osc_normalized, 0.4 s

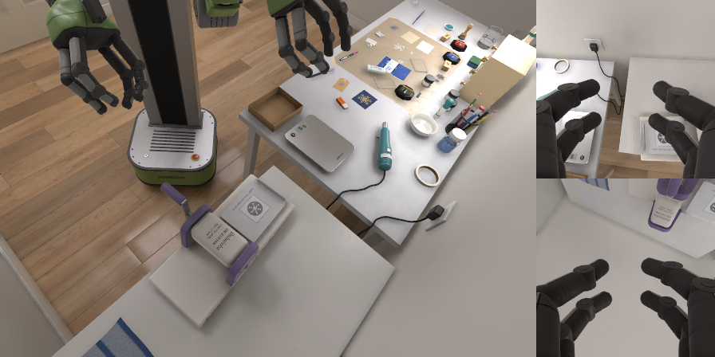R 664 130 412, 70 42 -58, -70 57 -44, 30, tips 18 -23 147, 18 23 147, -18 23 147, -18 -23 147. L 610 463 487, 40 60 -69, 77 -63 -10, 50, tips 18 33 146, 18 -33 147, -18 -33 147, -18 32 147. Camera 1012 312 771, -50 14 -86, 4 99 14

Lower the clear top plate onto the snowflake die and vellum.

[-0.003, -0.003, -0.110, 0.000, 0.000, 0.000, 0.53, 0.000, 0.000, 0.000, 0.000, 0.000, 0.000, 0.000, 0.000, 0.000, 0.000, 0.000, 0.000, -0.001, -0.001, -0.104, 0.000, 0.000, 0.000, 0.21, 0.000, 0.000, 0.000, 0.000, 0.000, 0.000, 0.000, 0.000, 0.000, 0.000, 0.000, 0.000]
